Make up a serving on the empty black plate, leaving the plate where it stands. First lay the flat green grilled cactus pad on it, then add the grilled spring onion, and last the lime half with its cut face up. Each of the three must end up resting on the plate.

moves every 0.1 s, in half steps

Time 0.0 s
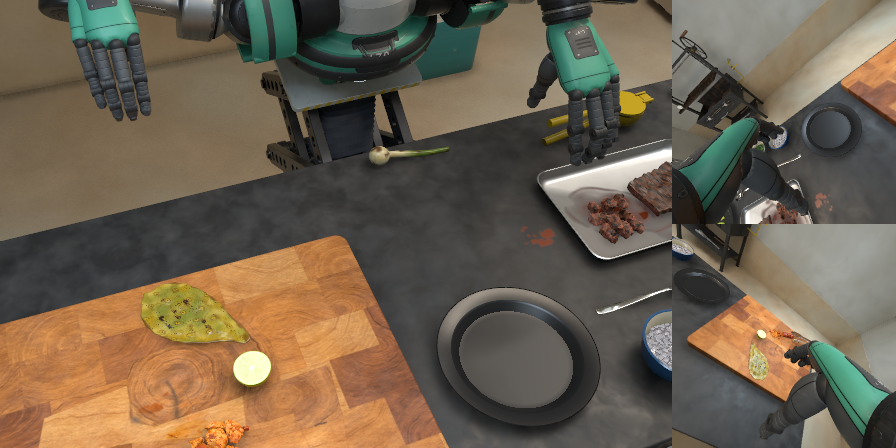C548 R435653449501600499535499406096t515488623i521606624m504606625r487607622l472604602e396665522 L573666442500600500465500594096t515512623i521394624m504394625r487393622l472396602e609658526

hold
Rm500498500
Ri498500500m500481499r500489501l500498501
Ri496500500m500456485r500458494l502476507
Ri495500500m502446462r502437467l506446496
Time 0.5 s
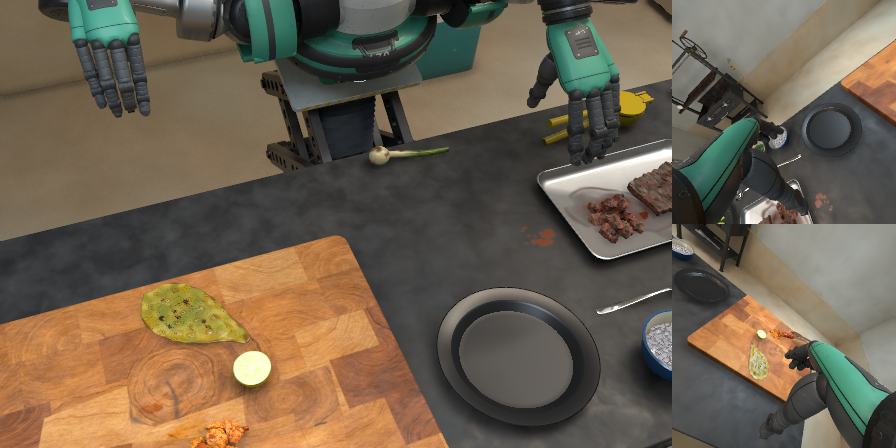C548 R435653449501600499535499406091t515488623i519605624m504582622r487588622l472596606e396665522 L573666442500600500465500594096t515512623i521394624m504394625r487393622l472396602e609658526

Rm502461457r503452448l507440467
Ri498500500m502484471l504464455
Rl501491467
Rm500499494l500501488
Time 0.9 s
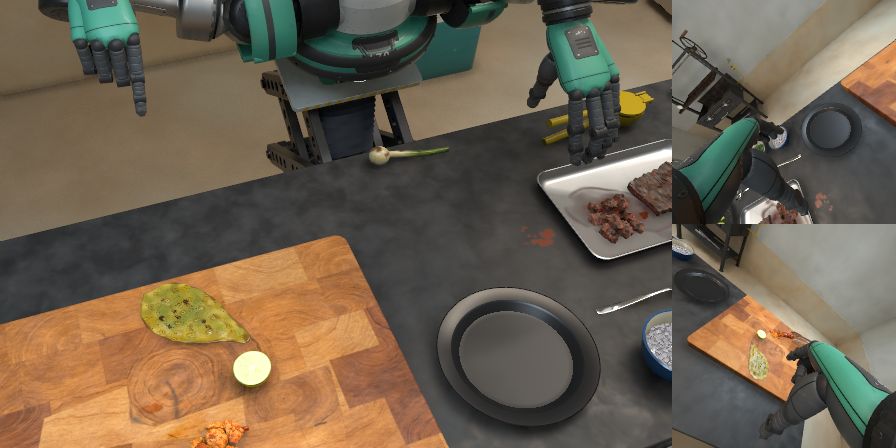C548 R435653449501600499535499406071t515488623i515605624m506543579r490540571l478538565e396665522 L573666442500600500465500594096t515512623i521394624m504394625r487393622l472396602e609658526

Rm500500495r500500495l501501495
R503506497497490499500l501501496
R509518490494476501500r500500498l501500498
R512532484489460500500r500500499l500500499
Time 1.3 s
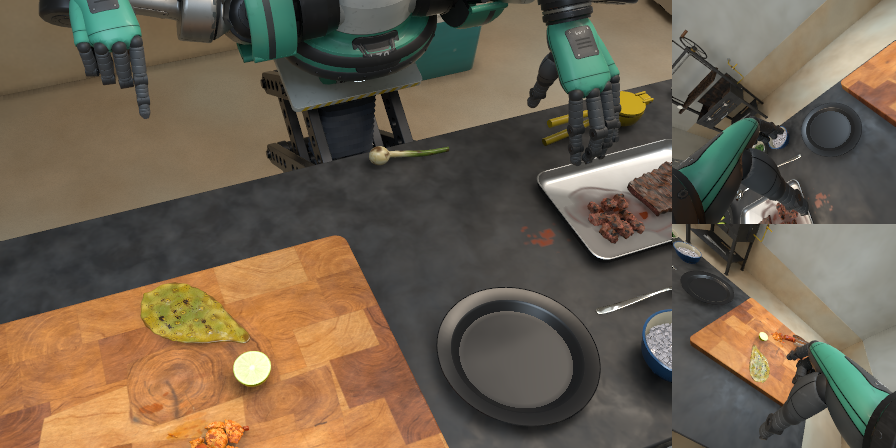C548 R436655448501600497542497409072t515488623i515606624m506543574r490540566l479539560e395668520 L573667442500600500465500594096t515512623i521394624m504394625r487393622l472396602e609658526

R514540478487450499500
R517544475485442500500
R517546475485440500500
R517548475485440500500 L501498502
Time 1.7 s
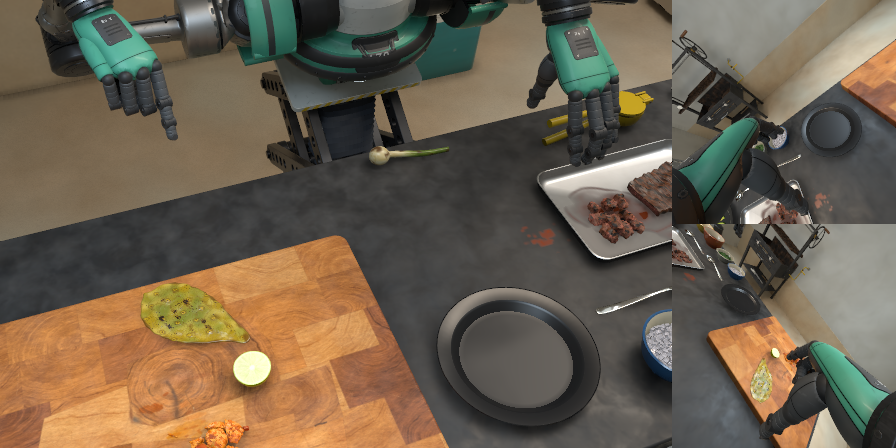C548 R439663443504599487573489433072t515488623i515606624m506543574r490540566l479539560e397685508 L573667442500600500465500594096t515512623i521394624m504394625r487393622l472396602e609658526

R517548475485440500500
R517548475485440500500e515536476
R515548474485440500500e507514490
R515548474485440500500e506510493
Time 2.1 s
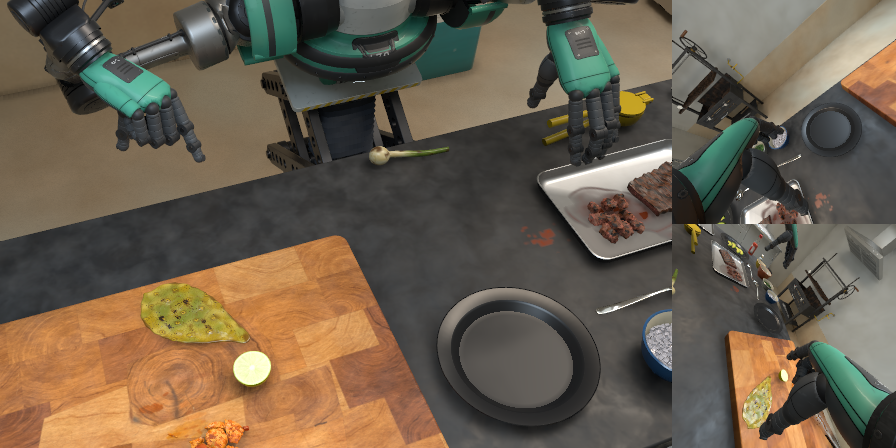C548 R443674437511597479594483471072t515488623i515606624m506543574r490540566l479539560e401694502 L573666442500600500465500594096t515512623i521394624m504394625r487393622l472396602e609658526

R515546474483440501500e513512481
R517548473483440501500e518510472
R516548471485440500500e525510467
R514548472485440500500e530508463
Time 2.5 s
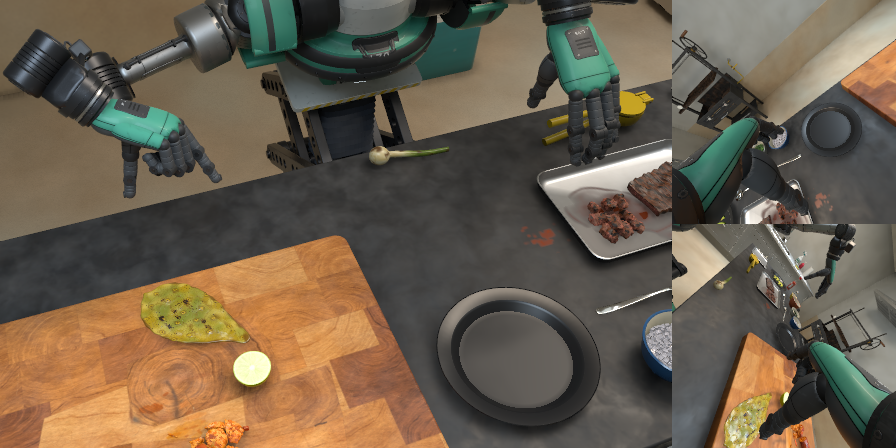C548 R446684431521595475597483515072t515488623i515606624m506543574r490540566l479539560e404696497 L573667442500600500465500594096t515512623i521394624m504394625r487393622l472396602e609658526

R515546474485440500500e531502462
R517548473483440501500e530492463
R516546471483440501500e531486462
R515542474485444500500e527476468
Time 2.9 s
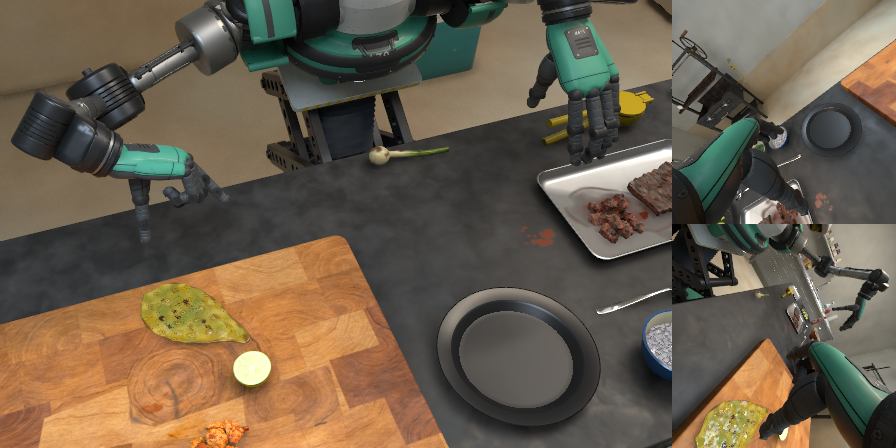C548 R450692426530592475585486552072t515488623i515606624m506543574r490540566l479539560e411695489 L573666442500600500465500594096t515512623i521394624m504394625r487393622l472396602e609658526

R512536477487454501500e519466479
R509532481489460500500e511450486
R508530483491462500500e513446490
R506530484491464500500e518448486
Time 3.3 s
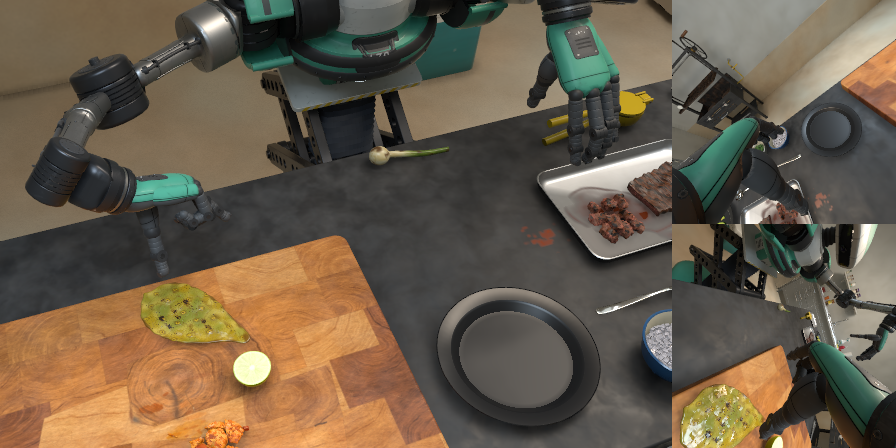C548 R453700421540589479560492579072t515488623i515606624m506543574r490540566l479539560e414686485 L573666442500600500465500594096t515512623i521394624m504394625r487393622l472396602e609658526

R508530483490466502500e523450483
R507528486492470501500e525454482
R504520489494476501500e524462485
R499512494496486502500e515478495
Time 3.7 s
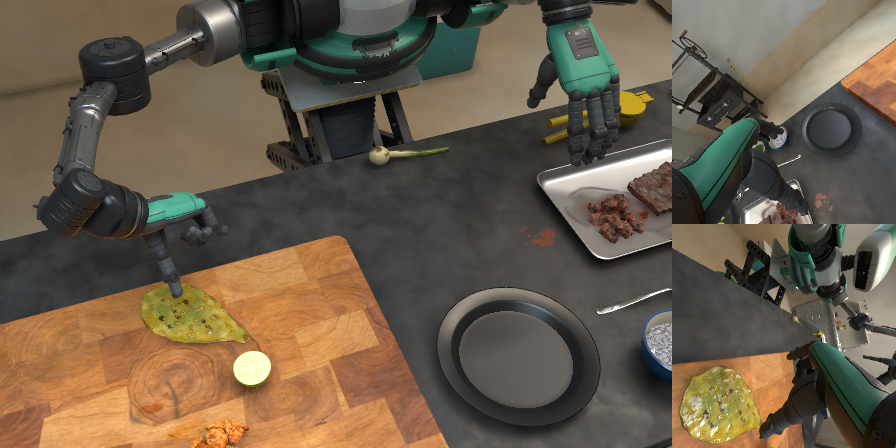C548 R454705418543588482543497590072t515488623i515606624m506543574r490540566l479539560e419677482 L573667442500600500465500594096t515512623i521394624m504394625r487393622l472396602e609659526

R499504498
hold
hold
R500520489
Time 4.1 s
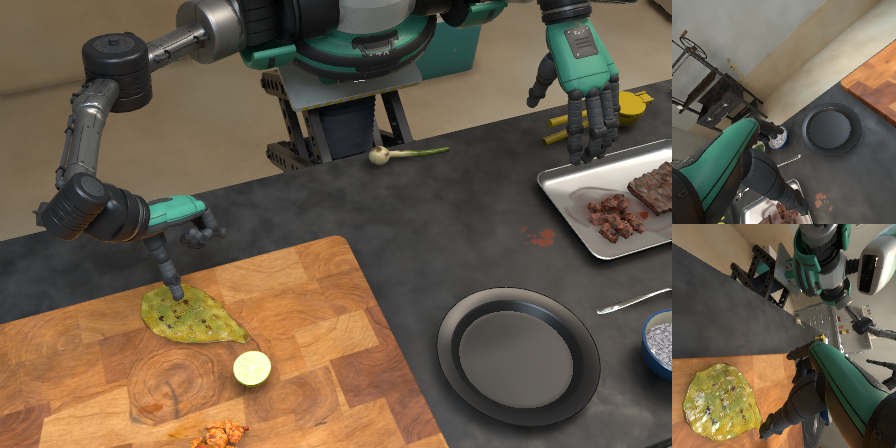C548 R454706418544588482540499592072t515488623i515606624m506543574r490540566l479539560e420676482 L573666442500600500465500594096t515512623i521394624m504394625r487393622l472396602e609658526

R497540479
R495552474500498500500
R494550472
R494544472e543506472
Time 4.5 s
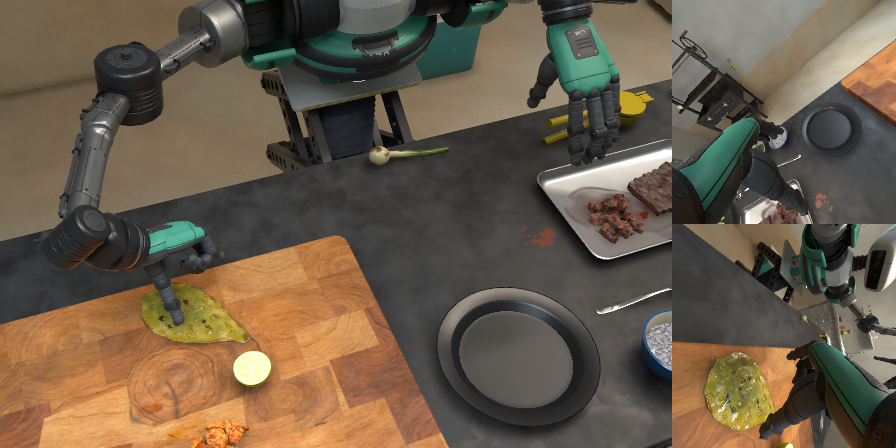C548 R454715413544588483539498592072t515488623i515606624m506543574r490540566l479539560e426679477 L573667442500600500465500594096t515512623i521394624m504394625r487393622l472396602e609658526

R494540476500500500500e547496473
R496532482502500499500e553490477
R494522485501500502500e553490481
R493506488497502503500e530492489
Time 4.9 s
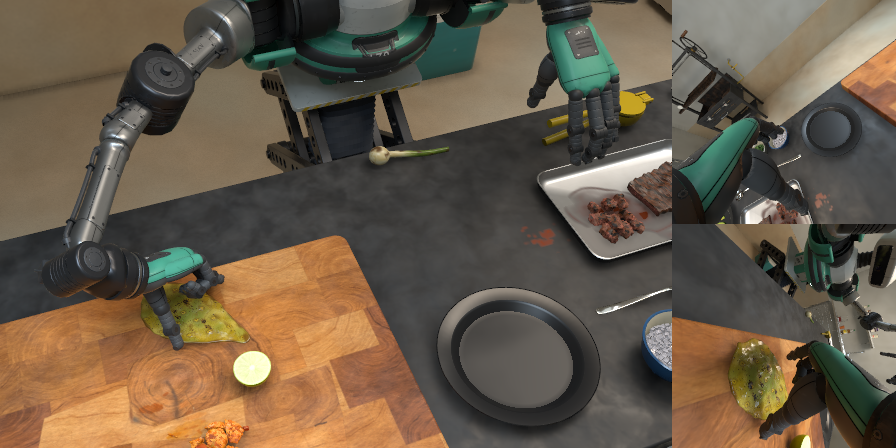C548 R453722408544588484539497592072t515488623i515606624m506543574r490540566l479539560e436678472 L573667442500600500465500594096t515512623i521394624m504394625r487393622l472396602e609658526

hold
R498498501
hold
R500502500
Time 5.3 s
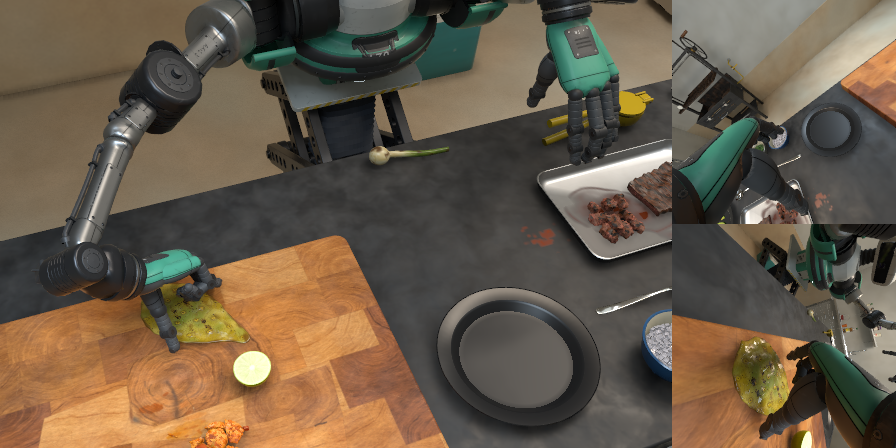C548 R452722408543588482539499592072t515488623i515606624m506543574r490540566l479539560e437677472 L573666442500600500465500594096t515512623i521394624m504394625r487393622l472396602e609658526

R500504500
R500508500
R500510500
R500512500
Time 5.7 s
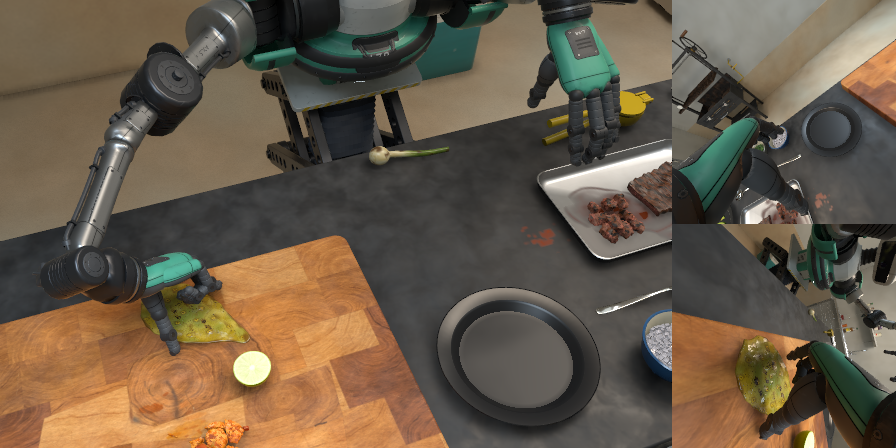C548 R452724407543588483539499592072t515488623i515606624m506543574r490540566l479539560e437678472 L573666442500600500465500594096t515512623i521394624m504394625r487393622l472396602e609658526

R500512500
R501512502
R500498500
R500498500
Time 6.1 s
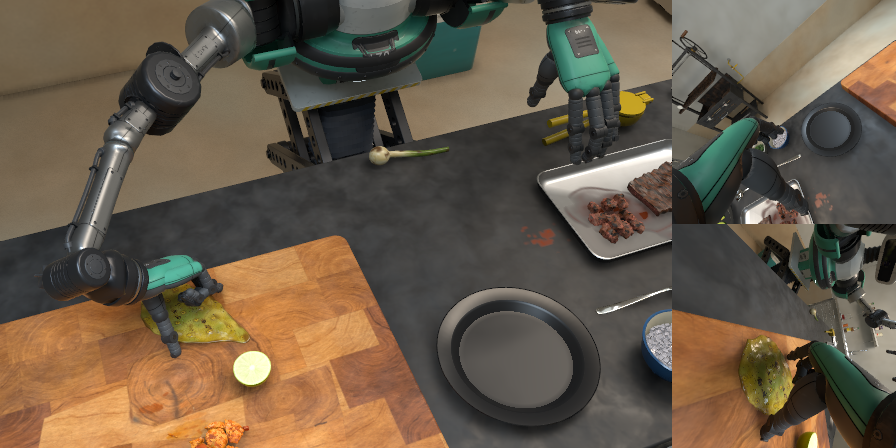C548 R452724408543588482539499592073t514487623i515606624m506543574r490540566l479539560e437678472 L573666442500600500465500594096t515512623i521394624m504394625r487393622l472396602e609658526

hold
hold
hold
hold
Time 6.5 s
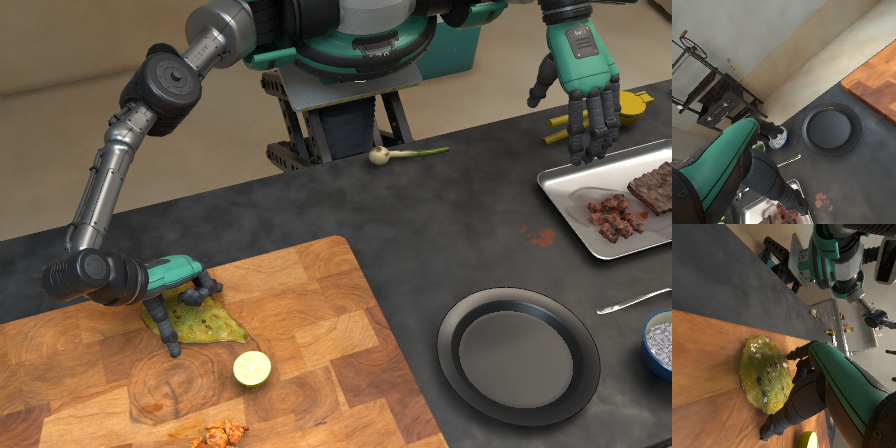C548 R452725407543588482539499592072t514487623i515606624m506543574r490540566l479539560e437678472 L573666442500600500465500594096t515512623i521394624m504394625r487393622l472396602e609658526

Rt502501501
R500502500t501504501i500498501
Rt501506502i500496502
Rt501507502
Rt501508501i500496501
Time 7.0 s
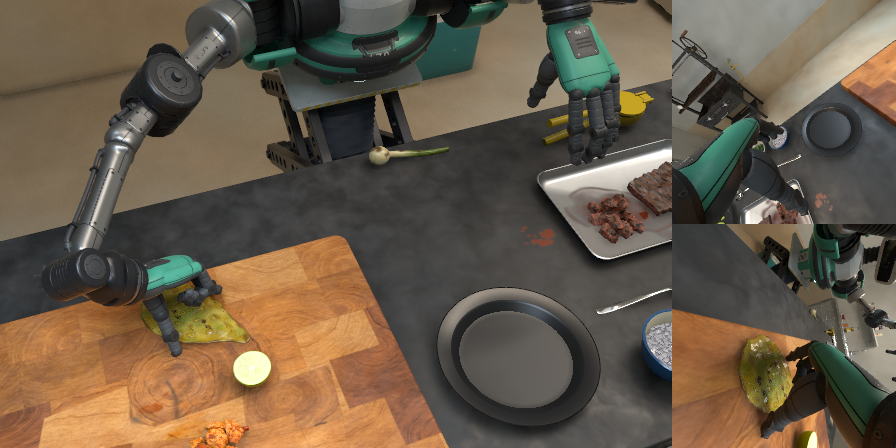C548 R452724407543588482539499592068t514490624i515602625m506543574r490540566l479539560e437679472 L573666442500600500465500594096t515512623i521394624m504394625r487393622l472396602e609658526

Rt501505501i500492501
Rt502507501
Rt502507501
Ri501494500
Rt502507500
Ri501494500
Rt502507501i500493501
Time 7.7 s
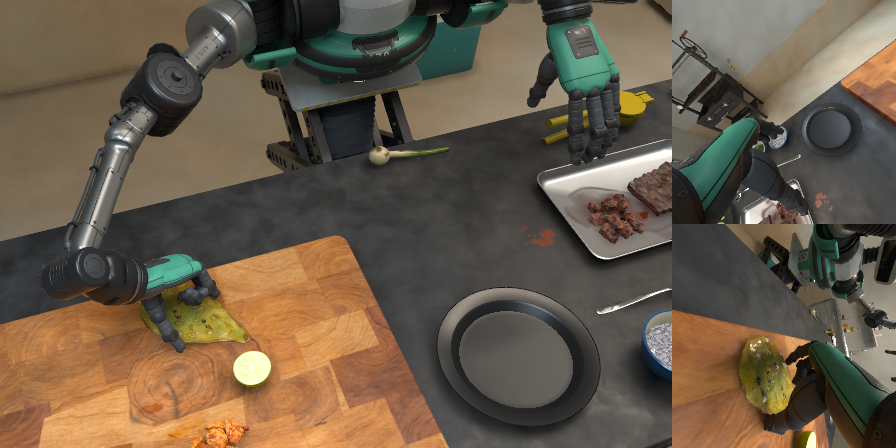C548 R452724407543588482539499592056t513498624i515594625m506543574r490540566l479539560e437679472 L573666442500600500465500594096t515512623i521394624m504394625r487393622l472396602e609658526

Rt502508501i500492501
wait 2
Rt503506500i501495500
hold
Rt503506500i501495500
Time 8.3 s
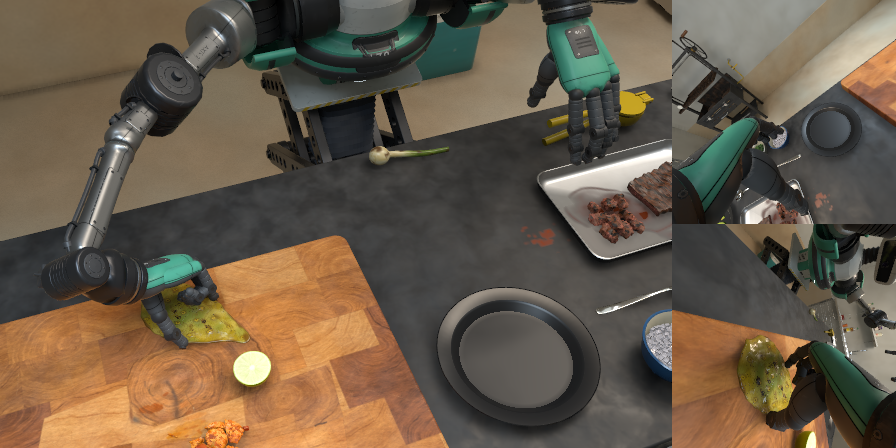C548 R452724407543588482539499592046t512504624i514587625m506543574r490540566l479539560e437679472 L573666442500600500465500594096t515512623i521394624m504394625r487393622l472396602e609658526

Rt503507500i501494500
Rt503507501
Rt503507501i501494501
Rt503507501i501494501
Rt503505500
Rt503504500i501496500
Rt503504500i501497500
Rt503505501i501496500
hold
Rt503505500
Rt503504500i501496500
R500508500502498499500
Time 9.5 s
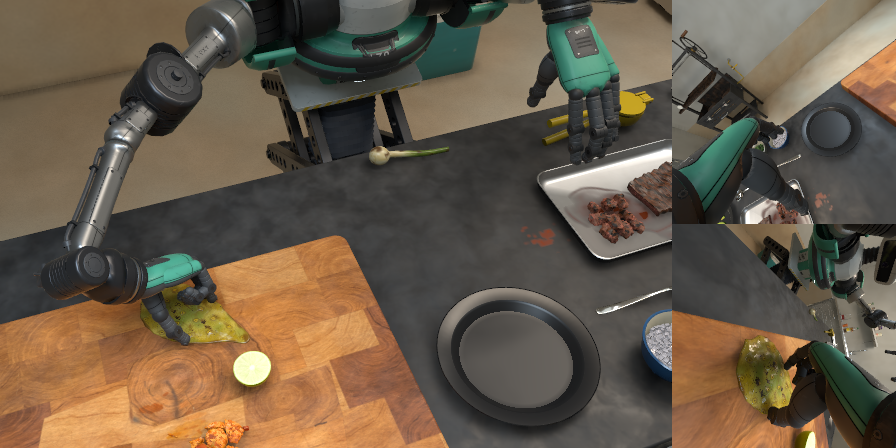C548 R452724407543588482539499592041t512508624i514584625m506543574r490540566l479539560e437678472 L573666442500600500465500594096t515512623i521394624m504394625r487393622l472396602e609658526

Rt503505500
Ri501495500
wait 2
Ri501495500
hold
Rt503501500
Ri501500500
Rt503511500i502490499m500500499r500501499l500500499
Rt503521499i502480498m500500497r500500497l500500497
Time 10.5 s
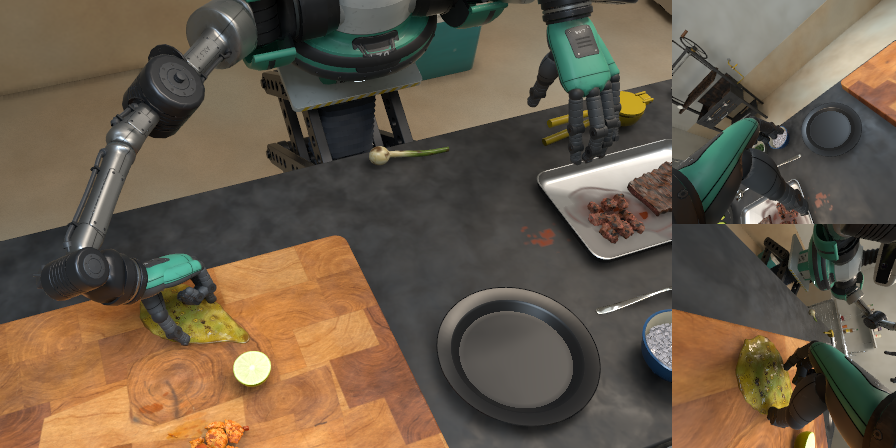C548 R452724407544588482539499592041t513507624i514583625m506543574r490540566l479539560e438679472 L573666442500600500465500594096t515512623i521394624m504394625r487393622l472396602e609658526

Rt504529496i503473495m500500497l501500497
Rt504528495i503475495m500500497r500500497
Rt505526494i504476494m500500497r500500497l501501497
Rt504523495i503478494m500500497r500500497
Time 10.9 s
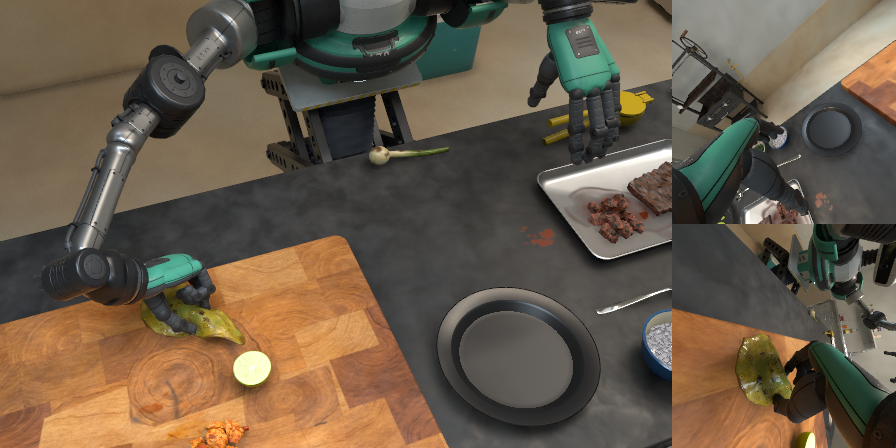C548 R453724408544588483539499592010t514529622i516564623m506543569r490540562l479539556e438679471 L573666442500600500465500594096t515512623i521394624m504394625r487393622l472396602e609658526

Rt503518495i502482494m500500497r500500497l500500498
Rt503515496i502484495m500500497r500500497l500500498
Rt503515496i502486496m500500497l500500498
R501502502t504514496i502487496m500501498r500501498l500501498
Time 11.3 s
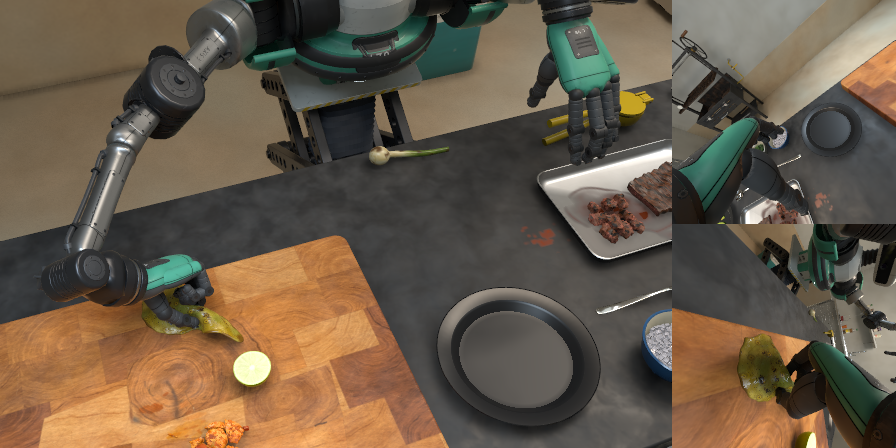C548 R452724407544588483539499592000t513536621i517555621m506543565r491540558l479540553e438679471 L573666442500600500465500594096t515512623i521394624m504394625r487393622l472396602e609658526

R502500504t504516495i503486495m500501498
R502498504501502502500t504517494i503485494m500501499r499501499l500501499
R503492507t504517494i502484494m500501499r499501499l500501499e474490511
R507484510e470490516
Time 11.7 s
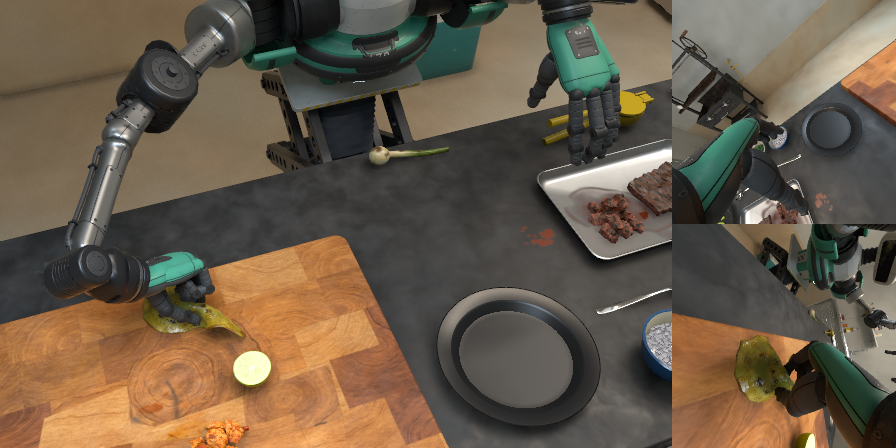C548 R453723408543589483539499592000t514537622i518554622m506544563r490541557l478541551e435677473 L573666442500600500465500594096t515512623i521394624m504394625r487393622l472396602e609658526

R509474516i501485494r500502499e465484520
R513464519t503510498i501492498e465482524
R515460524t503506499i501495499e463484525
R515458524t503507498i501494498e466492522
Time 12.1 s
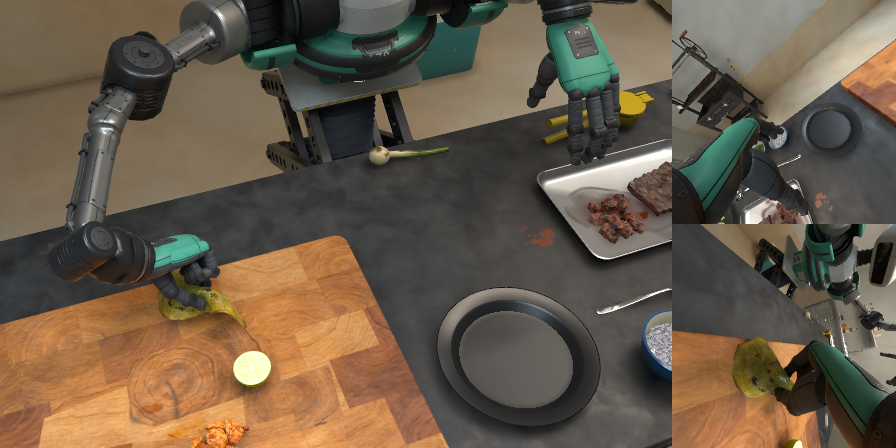C548 R455717412543589483540499592000t514536623i516555624m506545563r490543556l478541551e427674477 L573666442500600500465500594096t515512623i521394624m504394625r487393622l472396602e609658526

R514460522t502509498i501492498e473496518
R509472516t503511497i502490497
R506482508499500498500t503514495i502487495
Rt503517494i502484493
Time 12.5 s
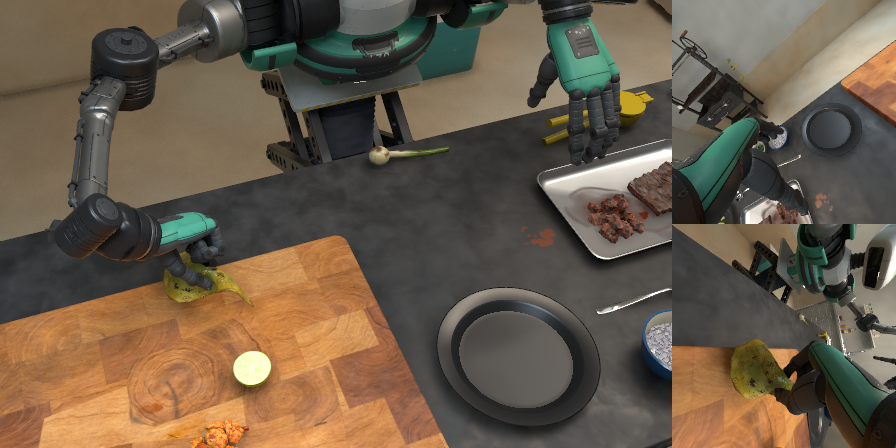C548 R457711415543589483540499592000t514536623i517554624m506545563r490543556l478541551e423673480 L573666442500600500465500594096t515512623i521394624m504394625r487393622l472396602e609658526

Rt504520493i503482492
Rt504522492i504480491
Rt504523491i504479490
hold
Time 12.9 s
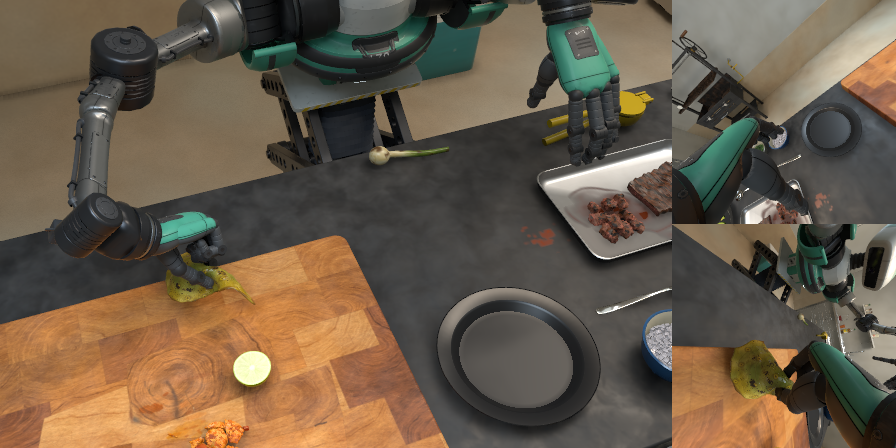C548 R457711415543588482540499592000t513538623i517554624m506545563r490543556l478541551e423673480 L573666442500600500465500594096t515512623i521394624m504394625r487393622l472396602e609658526

hold
Ri504478490
hold
Rt505523490
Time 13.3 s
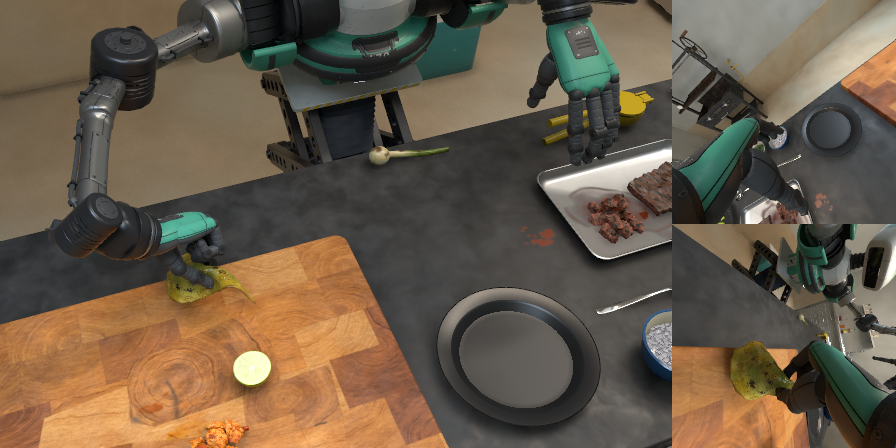C548 R457711415543588482540499592000t512538623i516553624m506545563r490543556l478541551e423673480 L573666442500600500465500594096t515512623i521394624m504394625r487393622l472396602e609658526

Rt505524490
Ri504478489
hold
R503498501
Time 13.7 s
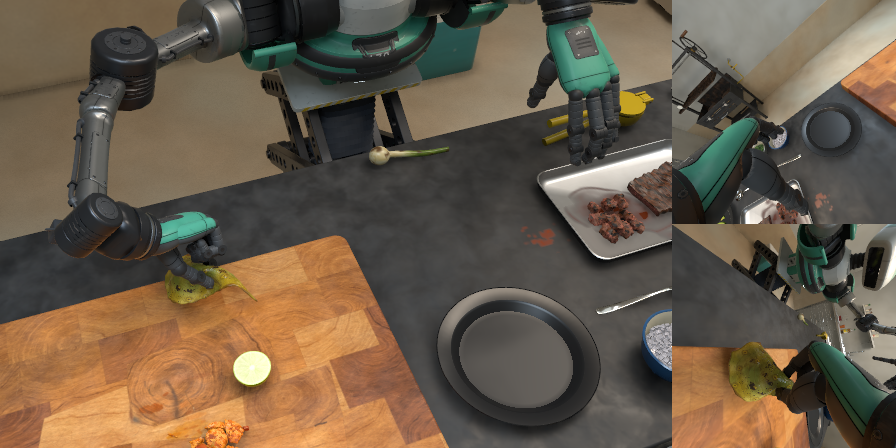C548 R457711415543588482540499592000t512538623i517553625m506545563r490543556l478541551e423673480 L573666442500600500465500594096t515512623i521394624m504394625r487393622l472396602e609658526

R529490496
R562480492500502500500
R594476489500508500500
R611478488500516500500
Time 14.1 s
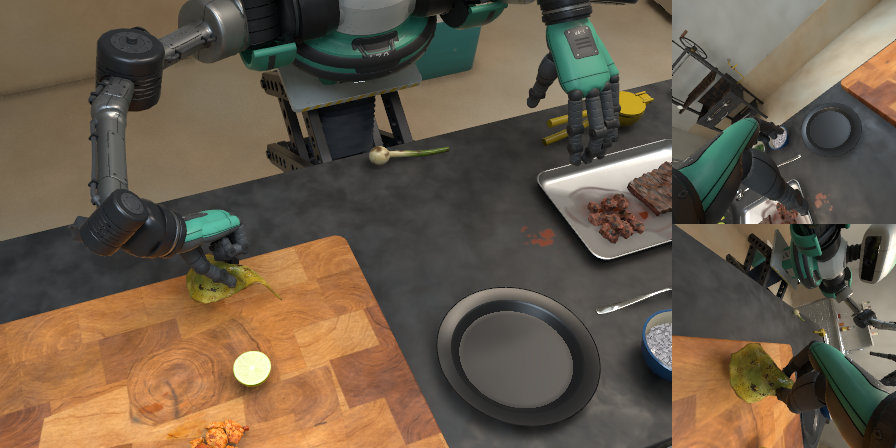C548 R465709414543588482541499591000t512538623i518553625m506545563r490543556l478541551e426672478 L573666442500600500465500594096t515512623i521394624m504394625r487393622l472396602e609658526

R621486488498524501500
R628494487498530501500e517506488 Le500498500
R630500487499536498500e517520488
R630504487499540498500e520516487
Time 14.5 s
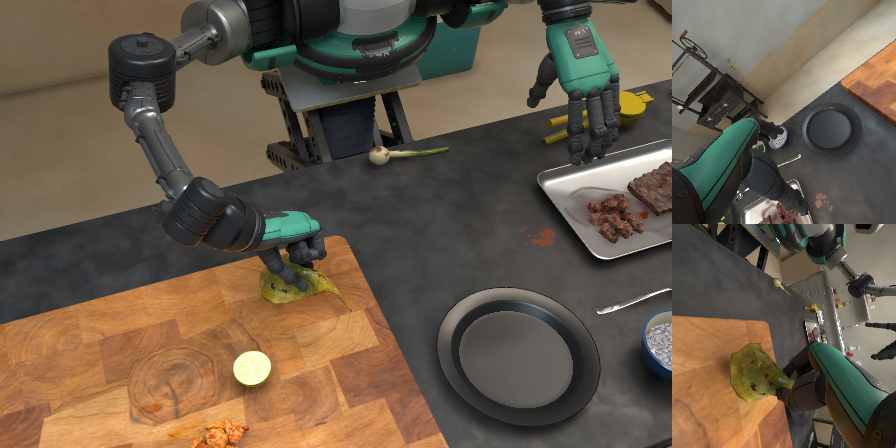C548 R494707411537589474559499581000t512538623i518553625m506545563r490543556l478541551e431673475 L573666442500600500465500594096t515512623i521394624m504394625r487393622l472396602e609658526

R630504488497542499500e526496489
R633502489497540499500e536490488
R632502488497540497500e549486483
R631504486497540497500e558484483
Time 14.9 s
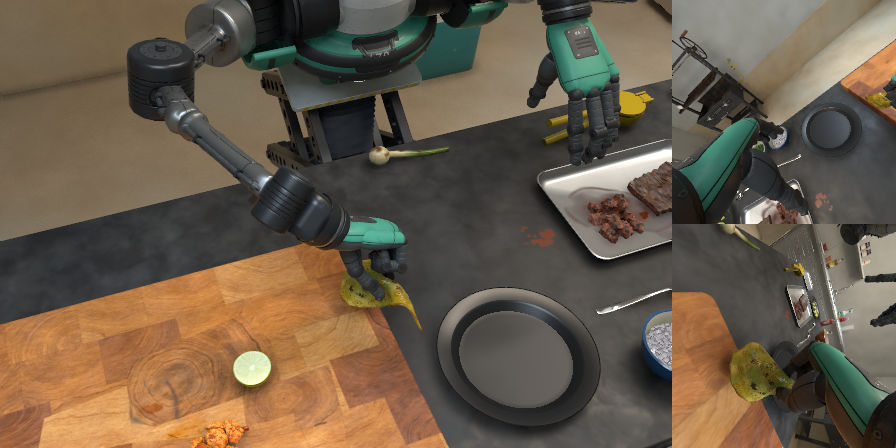C548 R517707408530589466577499564000t512538623i518553625m506545563r490543556l478541551e440672472 L573666442500600500465500594096t515512623i521394624m504394625r487393622l472396602e609658526

R631504486497542499500e570482485
R631504486497542499500e578480489
R631502486497540497500e594476491
R630506487497540497500e604478498
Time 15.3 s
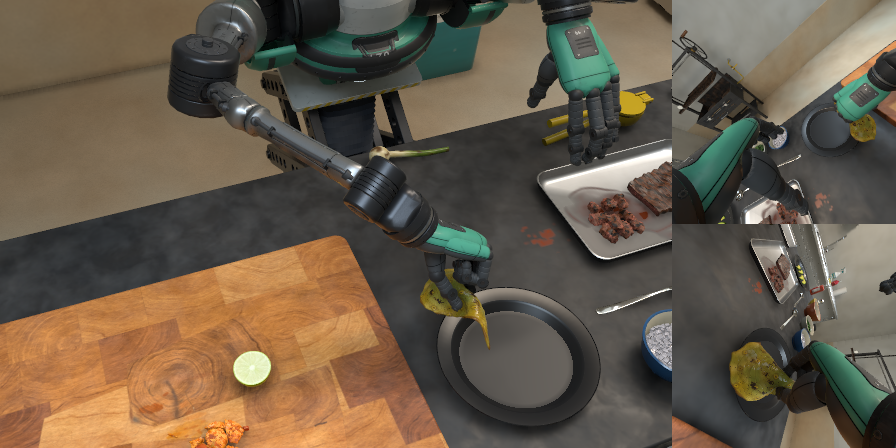C548 R547709404517589458593499536000t512538623i518553625m506545563r490543556l478541551e457667470 L573666442500600500465500594096t515512623i521394624m504394625r487393622l472396602e609658526

R622516483497536499500
R607528481497530499500
R581544482497522499500
R558554483496514500500
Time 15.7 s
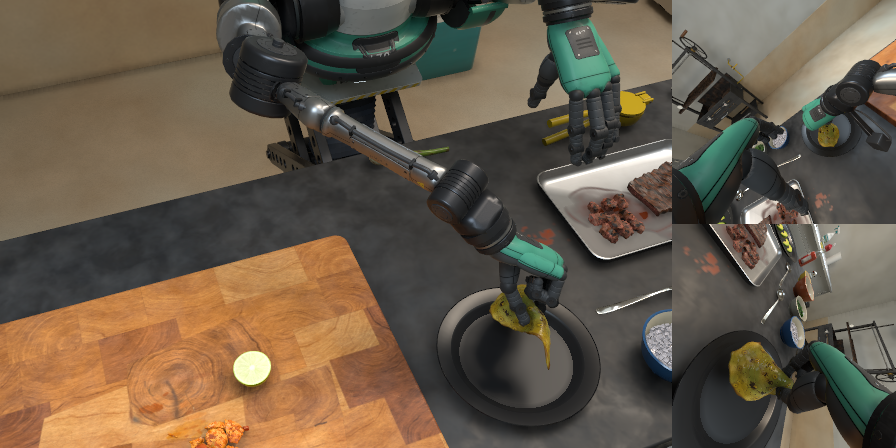C548 R569715401508589455599499516000t512538623i518553625m506545563r490543556l478541551e479669471 L573667442500600500465500594096t515512623i521394624m504394625r487393622l472396602e609658526

R537560484
R524558485497502499500
R514550487
R511540491t505520492i502481491
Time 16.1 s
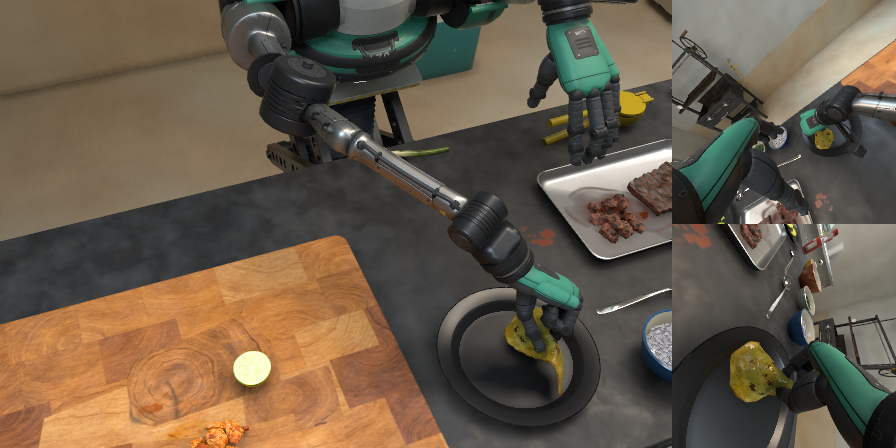C548 R575727398507589454599499513000t512538623i518553625m506545563r490543556l478541551e487678471 L573667442500600500465500594096t515512623i521394624m504394625r487393622l472396602e609658526

R507522495t504511496i501490495m500500502r500500502l500500501
R504508498t503491500i498511500m500499507r500498506l501499503
Rt502476501i496526501m500500508r500498505l501498507
Rt503474501i498526501m500499508r500498507l500499504
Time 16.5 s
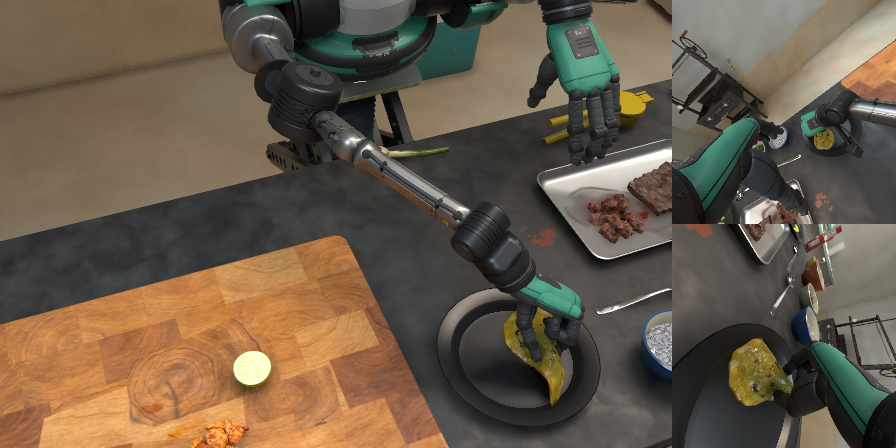C548 R576729397507589454599499513015t513526624i516567626m506544569r490541561l479540554e490681472 L573666442500600500465500594096t515512623i521394624m504394625r487393622l472396602e609658526

Rt502480500i498521499
Rt501492499i500508499m500500503r500500502l500500502
Rt500499500i500501500r500500502
Rt500502500i500497500r500500501
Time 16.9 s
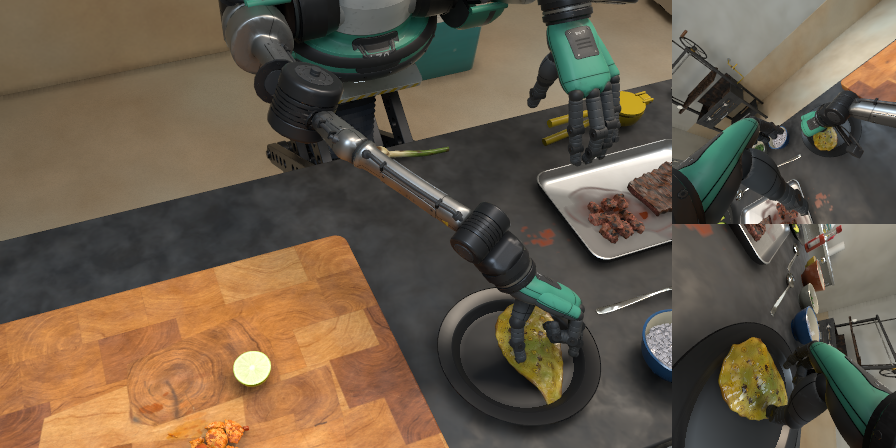C548 R576730397507588454599499513040t515509624i515585625m506544574r490540565l478540558e489681472 L573667442500600500465500594096t515512623i521394624m504394625r487393622l472396602e609658526

Rl500500501
Rt500501500
hold
R500498500l501499501
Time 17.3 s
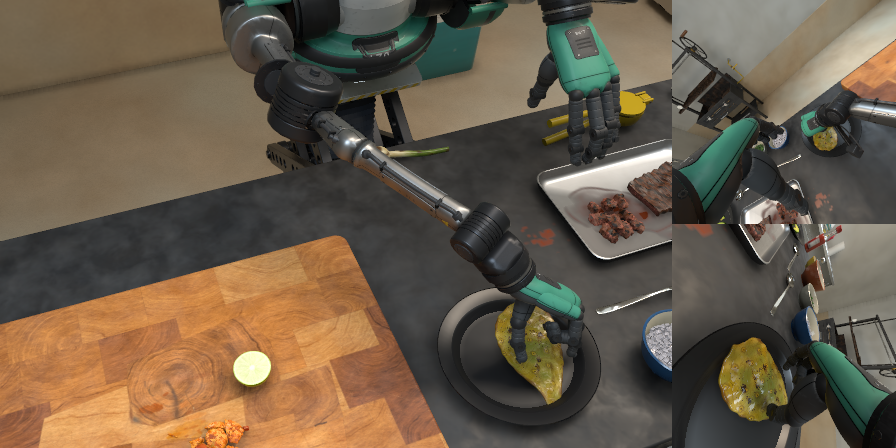C548 R576730397507588454599499513038t515511624i515583625m506544574r490540566l478540559e489681472 L573667442500600500465500594096t515512623i521394624m504394625r487393622l472396602e609658526

R500496500
R500494500
R498494501
R498494501
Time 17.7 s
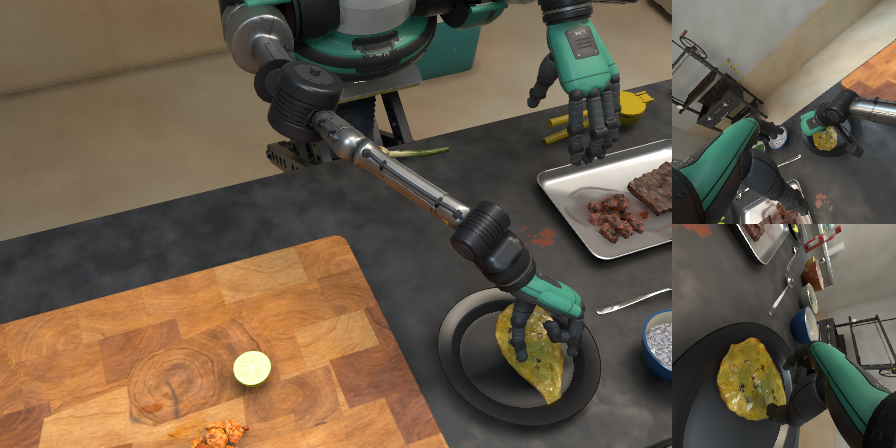C548 R576729397507588454599499513037t515511624i515583625m506544574r490540566l479539560e489680472 L573666442500600500465500594096t515512623i521394624m504394625r487393622l472396602e609658526

R500494500
R500492500
R501494502e502490504
R500492500
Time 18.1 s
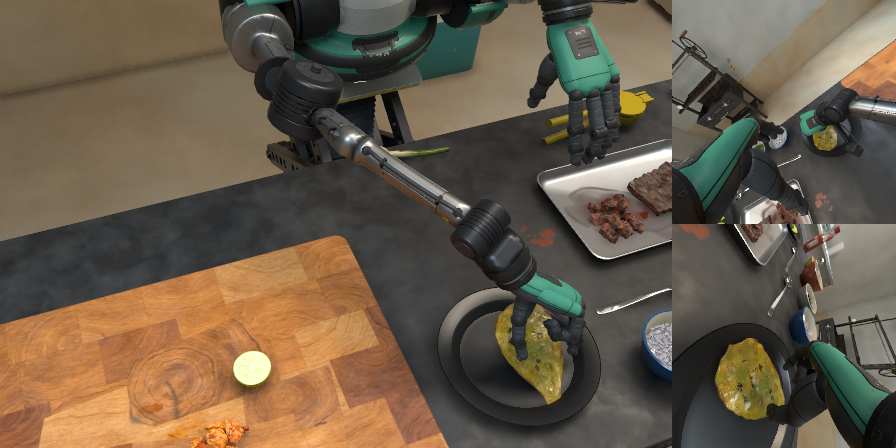C548 R576728397507588454599499513037t515511624i515583625m506544574r490540566l479539560e490679472 L573666442500600500465500594096t515512623i521394624m504394625r487393622l472396602e609658526

R501492502
R499494503
hold
R499496498
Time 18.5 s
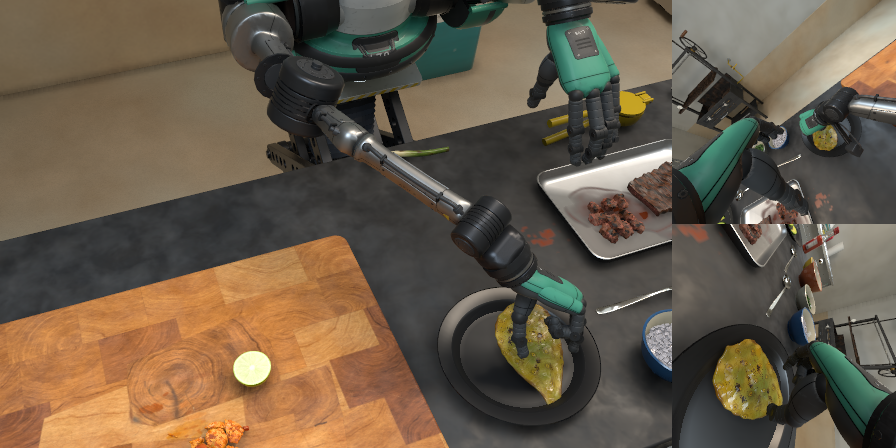C548 R576727397507588454599499513037t515511624i515583625m506544574r490540566l479539560e490678472 L573667442500600500465500594096t515512623i521394624m504394625r487393622l472396602e609658526

R500498500
hold
hold
R494472511
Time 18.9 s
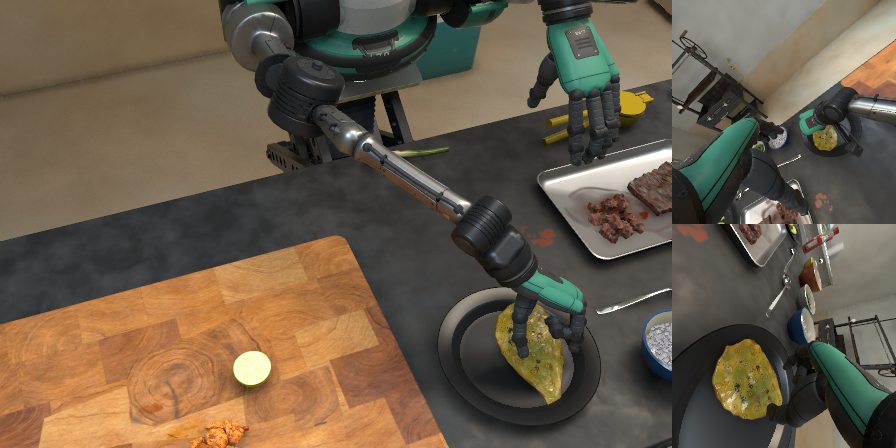C548 R576726398507588454599499513037t515511624i515583625m506544574r490540566l479539560e490678472 L573667442500600500465500594096t515512623i521394624m504394625r487393622l472396602e609658526

R485444526500498500500
R473426549500490500500
R465434570501478502500e420438496
R454454590503464501500e404454496
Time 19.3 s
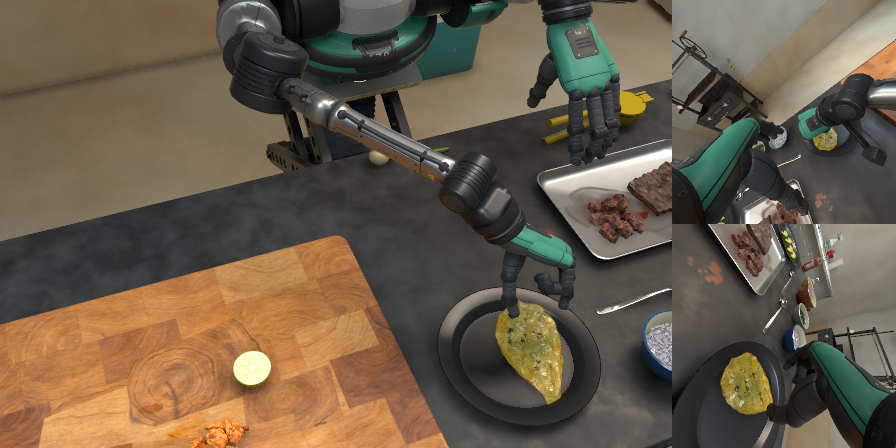C548 R571713409511588454597500523037t515511624i515583625m506544574r490540566l479539560e477667471 L573666442500600500465500594096t515512623i521394624m504394625r487393622l472396602e609658526

R449480603503452501500e400476496
R446496611503446503500
R445502614504444505500
R445500614503442503500e426518500
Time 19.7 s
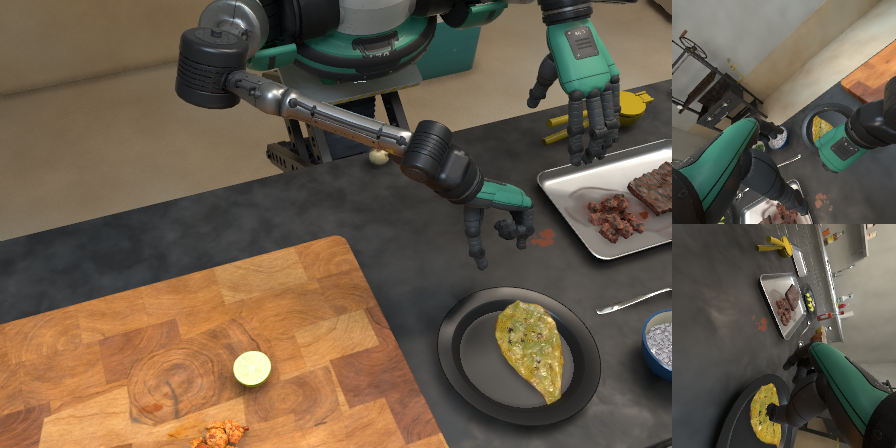C548 R562712428524588460585501553037t515511624i515583625m506544574r490540566l479539560e457665470 L573667442500600500465500594096t515512623i521394624m504394625r487393622l472396602e609658526

R445502614505442502500e438514503
R447502613505442502500e446514506
R447502613504442505500e452518506
R446502611504442505500e461514506
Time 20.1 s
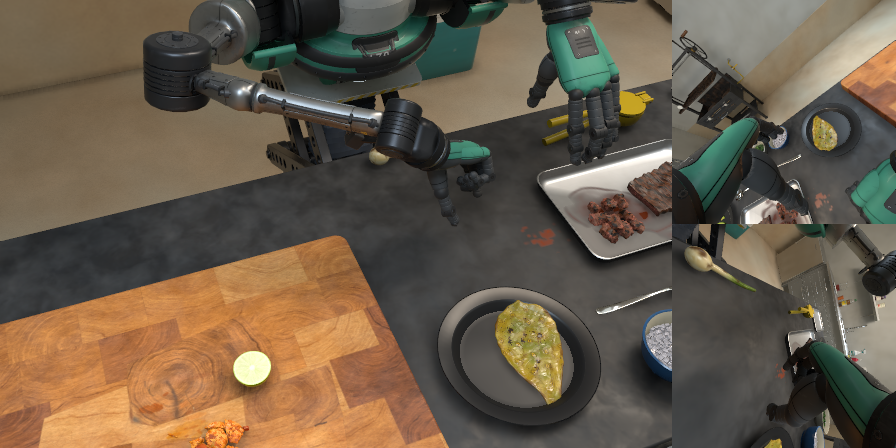C548 R550712455537589475553502585037t515511624i515583625m506544574r490540566l479539560e445668472 L573667442500600500465500594096t515512623i521394624m504394625r487393622l472396602e609658526

R446502611504442505500e467516506
R448498610503442503500e472512506
R447502613503442503500e480510504
R448504610504442505500e486504504
